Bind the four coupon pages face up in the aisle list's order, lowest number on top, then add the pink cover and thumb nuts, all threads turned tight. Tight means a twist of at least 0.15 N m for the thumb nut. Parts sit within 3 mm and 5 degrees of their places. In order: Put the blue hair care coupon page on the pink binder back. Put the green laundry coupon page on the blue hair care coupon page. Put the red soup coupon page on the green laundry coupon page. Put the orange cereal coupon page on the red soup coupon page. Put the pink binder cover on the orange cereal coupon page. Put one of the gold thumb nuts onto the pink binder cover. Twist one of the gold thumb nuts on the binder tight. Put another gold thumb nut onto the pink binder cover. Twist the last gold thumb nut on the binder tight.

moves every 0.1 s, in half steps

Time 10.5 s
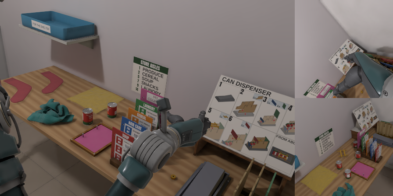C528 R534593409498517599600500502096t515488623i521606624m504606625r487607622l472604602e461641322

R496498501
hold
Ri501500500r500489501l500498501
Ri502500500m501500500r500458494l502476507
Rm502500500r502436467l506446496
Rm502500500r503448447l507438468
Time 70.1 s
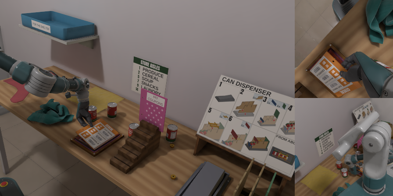C528 R442699534566559453443580520000t515540624i524556625m507553626r490543556l478541551e401617486

R498512499506500508500
R498506499m498490495
Rt499511496
hold
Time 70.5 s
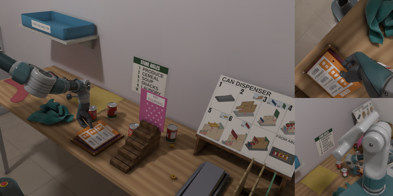C528 R442700534564561454441578521000t515540624i524556625m505553626r490543556l478541551e400617486

hold
R496500501
R496504501
R496508501
R496510499
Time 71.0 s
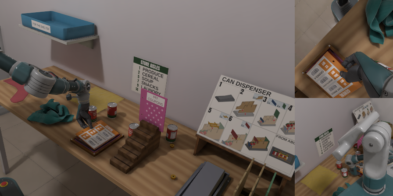C528 R442701534565561454441578521000t515540624i524557625m505553626r490543556l478541551e400618486

R496508499
R498506499
hold
hold
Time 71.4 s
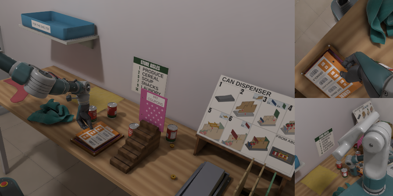C528 R442702534565561454441578522000t515540624i524556625m505552626r490543556l478541551e400618487

hold
R498498499500500500500
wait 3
Rt499510497i499494498m500492495
Rt500504499i500498499m500497498
Rt500499500i500501500m500501500
R496500499502500501500t500499500i500501500m500501500
R496500499505502504500t500500499m500499500
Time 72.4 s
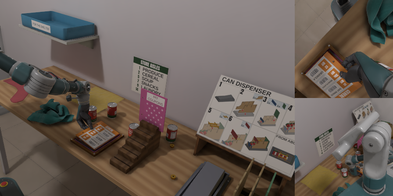C528 R442702534565561455442578522002t515538624i524558626m505553626r490543556l478541551e400618486

R499498498509504505500t500499500m500501500
R502496494511506505500t500499500i500501500m500502500
R502492492514506508500t500492500i500507499m499510499r500499502l500499501
R504492493518506516500t500496501i500503500m500507499r500498503
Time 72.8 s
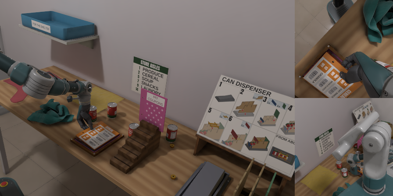C528 R442702533560568457439573530007t515536624i524560625m505556626r490543556l478541551e400617483

R506492493520504523500t500491501i500507500m501512499r500498504l501497503
R508492494521500527500t500497500i500502500m501509499r500497504l501499505
R505494497521498529500t500493500i500507500m501511499r500498504l501499504
R500496500517498526500t501499500i500502500m501504500
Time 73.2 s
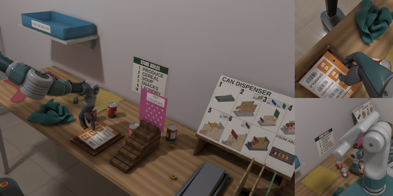C528 R444701532545583468427555540023t514529624i524566625m506568624r490539562l479539556e399616479

R494500505513498520500t501497500i500504500m501501501r500500502l500500502
R492502506510498515500i500501500m500497501r500500502
R490506505507500511500l500500502
R488508505503500505500t500499500r500500502
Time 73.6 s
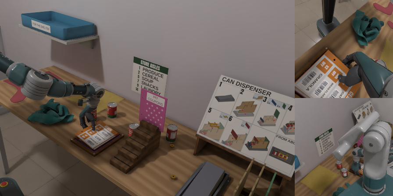C528 R443702534535591476420542543026t515526624i524567625m506568625r490539564l478539558e399617480

R488508505501500504500l501500502
R490508505501498504500i500504501r500501501
R493504502501498502500t500503500i499500500r500501501
R493500502t499506499i500498500
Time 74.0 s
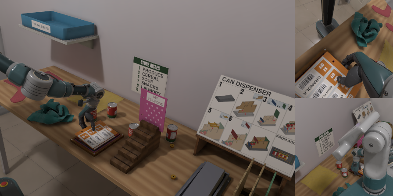C528 R441703535533592477419540543032t516521625i524569625m506567625r490540566l479539560e399618481

R496498501t499507499i500498500
R496496501t499508499
R496496501t499508499
Rt500507499
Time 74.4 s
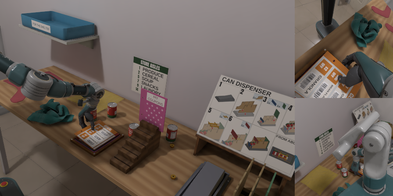C528 R441702535533592477419539543027t515525625i524567625m506567625r490540566l479539560e399617480

Rt500506499
hold
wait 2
R498500499
R501500498
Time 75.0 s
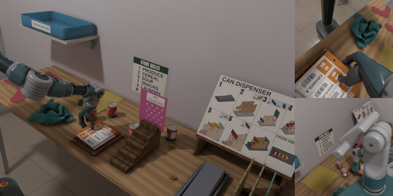C528 R441702534533592478419539543025t514527624i524567625m506567625r490540566l479539560e399617480

R501500496t501505499
R503502497
R503502497t501503500
R503502497t501502500
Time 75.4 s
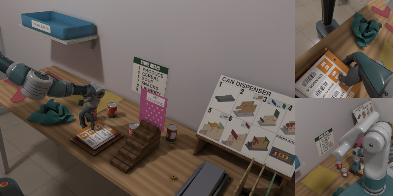C528 R442702534533592478419539543024t515529624i524568626m506567625r490540566l479539560e399617481

R504502495t501501500
R504502495
R504502495t501501500
R501500496t501500500
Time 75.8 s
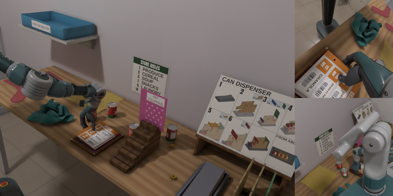C528 R443702533533592478419539543025t515528624i524568626m506567625r490540566l479539560e399617481

R501500496
Rt501499500i500498499
hold
Rt500499500
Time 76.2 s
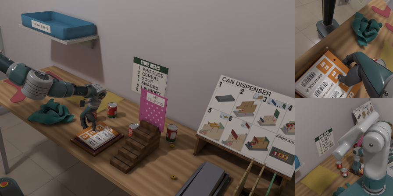C528 R444702533532592478419539543025t516527624i524567625m506567625r490540566l479539560e399617481

R498500499
hold
R498500499t500499500
R498502499i499499500
R500502500
R501502498i500500501m501501501
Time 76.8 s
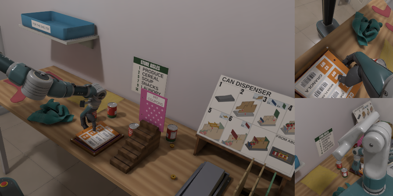C528 R444702533533592478419539543025t515526624i523566625m506567625r490540566l479539560e399617481

hold
Ri500501501
R501502498
Ri500502501m500502501
hold
Rt500501500
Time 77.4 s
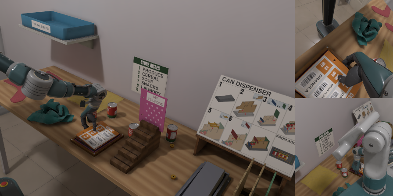C528 R444702533532592478419539543026t515526624i523566626m507567626r490540566l479539560e399617481

R496502499i501503500
Rt499501500
R494502500
R492502500
R490502499
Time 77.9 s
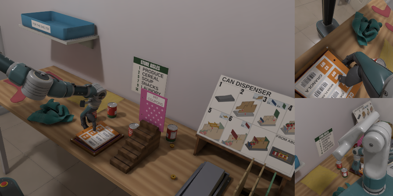C528 R444702533533592478419539543025t515526624i524567625m507567625r490540566l479539560e399617481

R492500500i500503500
Rm499503500
hold
Rt500500501
Ri501503501
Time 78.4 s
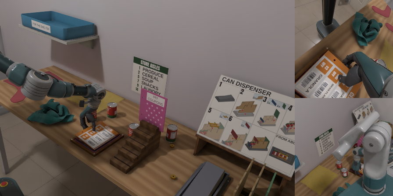C528 R443702533533592477419540543026t514527625i523567625m506568625r490540566l479539560e399617481

hold
Rt501500500m501502501
R498502499m501501501
R500504500
R502504499
Rt500499499m500501501
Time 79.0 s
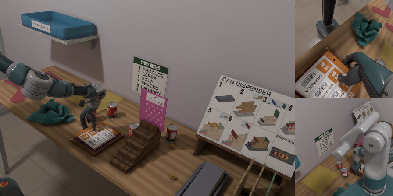C528 R443702533533592478419539543026t515527625i524568625m506568625r490540566l479539560e399617481

R504504499i500502501
R502504499
Ri499502501m500500501
hold
hold
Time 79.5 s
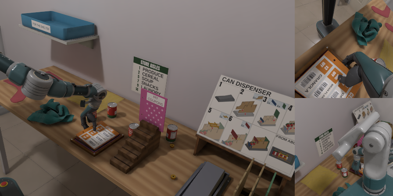C528 R444702533532592478419539543027t515526624i523567626m506567626r490540566l479539560e399617482

Rt500501500m500501500
hold
R499502498
R496502499
R494502498
R492500498
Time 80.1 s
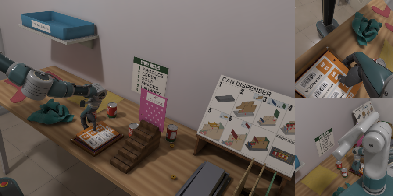C528 R444702533532592478419539543026t515526624i523567626m506568626r490540566l479539560e399617481

R492500498i501503500
R492500500
hold
hold
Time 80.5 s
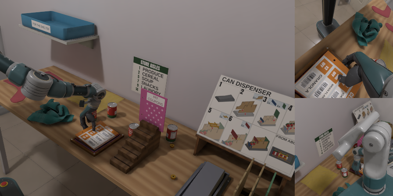C528 R443702533533592477419539543026t515526624i524567625m506568625r490540566l479539560e399617480

R496500499m500500499
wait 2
R498502499m500500501
R500502500t500501500i500501500
R502502501t500506499i500498500m500498500r500500498l500500498
R504502501t500510498i499496499m500496498r500500497
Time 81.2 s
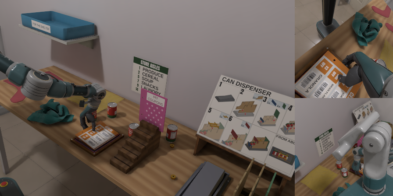C528 R443702533532592477419539543024t515527624i524567625m506567625r490540566l479539560e399617481

R504502501t500507499m500497499l501500497
R501502502t500504499i500498499m500499499r500500497
R499502502t500502500i500498500m500502501r500500497l501500497
Rt500501500i500499500
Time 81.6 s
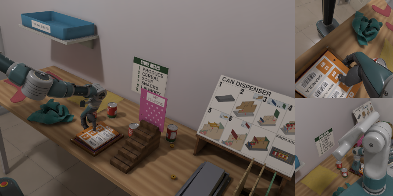C528 R444702533533592477419540543022t515528624i524566625m506565624r490540562l479539556e399618482

Rt500501500i500500501m500502501r500501498l500501498
Rt500501500r500501500l500501500
Rt501500500i500501500m500501500r500501501l500500501
Rm500501500r500500502l500500502
R496502499r500500502
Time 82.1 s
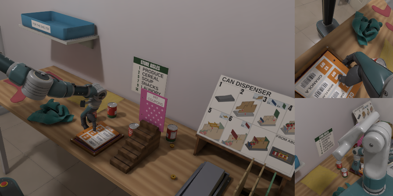C528 R444702533533592477419540543024t516527624i523566625m506566625r490541562l479540556e399618482

R494502498t499500500r500500502l500500502
R492500498i500502501m500502501
R492500500
Rr500500501
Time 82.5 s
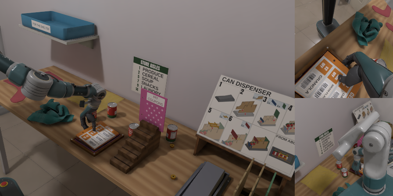C528 R443702533533592477419540543024t515526624i523566625m506566625r490541564l479540558e399617481

Rt501500500
hold
hold
R496502501
hold
R495502503
hold
hold
R497502503l500500501
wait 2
R496500505
hold
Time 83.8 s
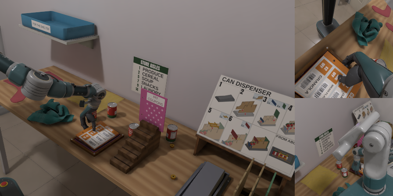C528 R443702533533592477419540543025t515526624i523565625m506566625r490541564l478540559e399618481

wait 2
R498502501
R498502499
R499502498
R499502496
hold
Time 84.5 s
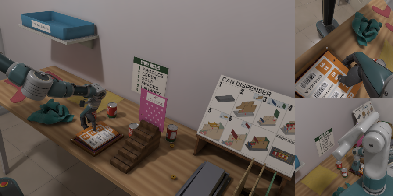C528 R443702533533592478419539543025t515526624i523566625m506567625r490541564l478540559e399618481

R499502496
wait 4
R497502497
hold
hold
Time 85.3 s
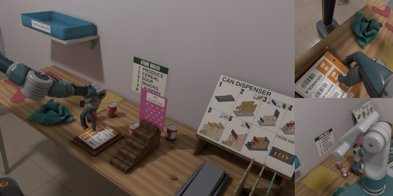C528 R443702533533592478419539543025t515526624i523566625m506567625r490541564l478540559e399618481

hold
hold
R496500499
hold
R496500501500500500500t500501500
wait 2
R496500501501500502500i500501500
Ri500499500m500499500
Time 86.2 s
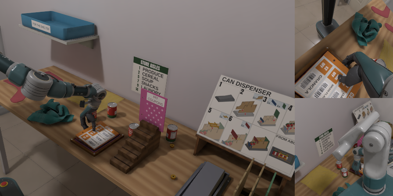C528 R443702533531592478419538544025t515526624i523566625m506567625r490541564l478540559e399618481

R495500503503500503500t500499500i500501500m500501500
R495500503505500506500m500501500
R493500502505500506500t500499500i500502500m500502500
R493500502505500506500t500501500i500501500m500501500
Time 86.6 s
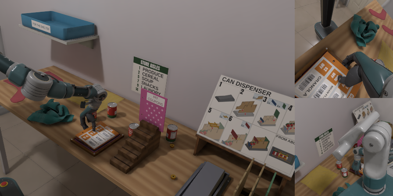C528 R443702533528594481417534545028t515524625i523566625m506568625r490541564l478540559e399618481

R493500502503500505500t500495499i500507500m500507500
R495500503503500505500i500509500r500500501
Rt500495499i501509500
Rt500498500i501503500
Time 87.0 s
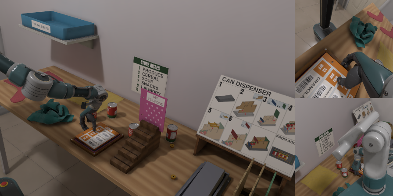C528 R442703534526595482416531545041t515519624i524575625m506574625r490541565l478540559e399619482

Rt500500501i500499501r500500501l500499501
hold
Ri500499500
hold
Rl501500500
R496498499
hold
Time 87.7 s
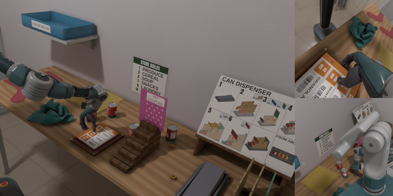C528 R442703534526595482416531545039t515520625i524574625m506574625r490541566l479539560e399619481

hold
hold
R498500499503500503500
R498500499508500509500
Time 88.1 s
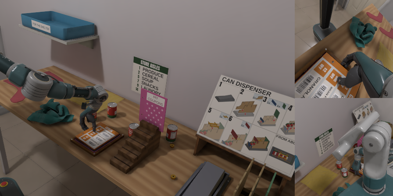C528 R442703533524596484416529546039t515520625i524574625m506574625r490541566l479539560e399619482

R498500499511500514500
R501500498510500515500
R502500501507500511500
R501500502505500506500
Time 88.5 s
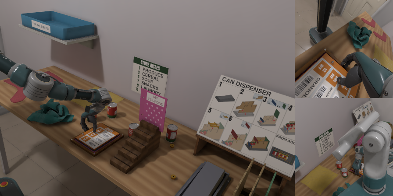C528 R443703534515598490414518547040t515520625i524574625m506574625r490541566l479539560e399620485

R501498502
R501498502
hold
hold
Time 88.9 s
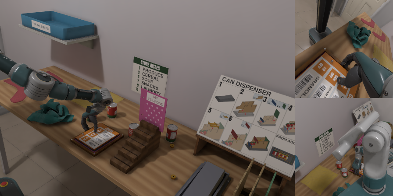C528 R443704534515598491414517547039t515520625i524574625m506574625r490541566l479539560e399620486

hold
R496492499495500494500
R496486499491500489500e506484487
R494476500485498481500
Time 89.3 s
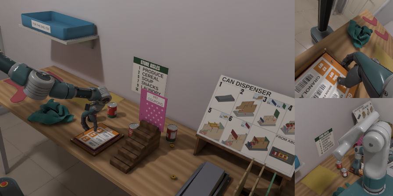C528 R443702534520597486415524546039t515520625i524574625m506574625r490541566l479539560e399619484

R495466503478498470500
R493460502471498464500
R493454502468498461500
R495458503470498462500
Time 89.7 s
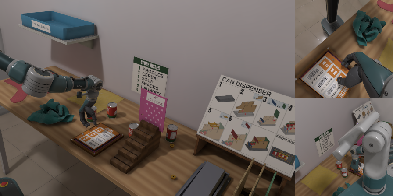C528 R444693533545583467425555536039t515520625i524574625m506574625r490541566l479539560e401613479

R495464503474498467500
R496474501482498476500
R498482501488498486500
R498490499493500494500
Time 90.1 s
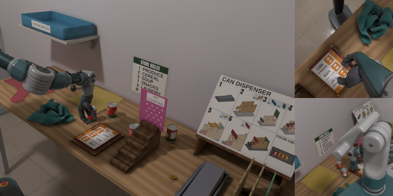C528 R444687533557571458434569528039t515520625i524574625m506574625r490541566l479539560e402611480

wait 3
Rt500499500i500502501
Rt500492501i500510502m500505501r499500503l500500501
Rt500481501i498517502m499516502r499501525l501498514
Rt500473499i498525499m498525501r497526550l499510538
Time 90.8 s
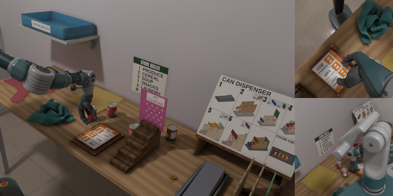C528 R444687533557571458434570528055t515512626i524584627m506580626r490539572l479538563e402611480

Rt500476497i498522497m498525499r496558551l494540546
Rm499517498r498559530l492564528
Rr500537508l492556505
Rr501516498l498528495
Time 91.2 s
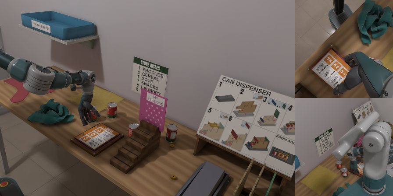C528 R444687533557571458434570528096t515489623i522605624m504605625r487598623l472595607e402611480

Rr500509498l500510496
hold
R498498499501500496500t500509501i499496501m500495500r500498499l501498501
R501494502505502491500t500515501i499491501m500490500r500490500l500494503
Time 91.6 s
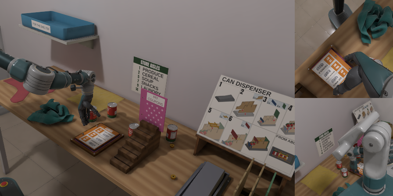C528 R444687533557570458435570528096t515490623i521605625m504605625r487605621l472602604e402611480

R507486506509508484500t500517501i500488500m500487500r500487500l500490505
R514474510515514471500t500514501i500488500m500487501r500487500l500489504
R521464515521516458500t500514500i500489500m500487500r500488500l500489502
R528458517524520447500t500513500i500487500m500488500r500488500l500490501
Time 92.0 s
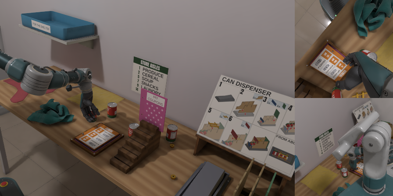C528 R448682535567562460453578541065t515509625i521589625m504589625r487589621l472588609e401609475

R532454520528524440500t500512500i500488500m500488500r500488500l500488500
R535452523531524438500t500510500i500488500m500488500r500488500l500487500
R535452523531524438500t500509500i500488500m500488500r500488500l500488500
R537454523529524438500t500508500i500488500m500489500r500489500l500495500e496514505
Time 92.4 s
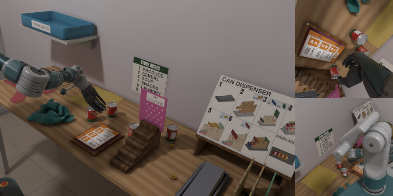C528 R456671539582538457498578563036t515523624i521574625m504573625r487574621l472573609e400610472

R537452523529524438500t500502500i500498500m500499500r500495500l500498500e499520518
R539452522531524438500t500498500i500499500m500499500r500499500l500499500e497528524
R544458519533524439500t500499500i500499500m499500500r500498500l500497500e497532530
R557466511533520445500t500506499i500495500m500496500
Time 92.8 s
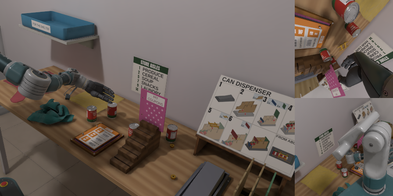C528 R466661544584511447540553575030t515524624i521569625m504570625r487568622l472570609e399615477

R573476499533514451500t500503500i500497500m500497500
R592488484535508458500t500504499i500498499
R601498476537504465500t500499500i500501500m500499500
R598504471534502470500i500501500
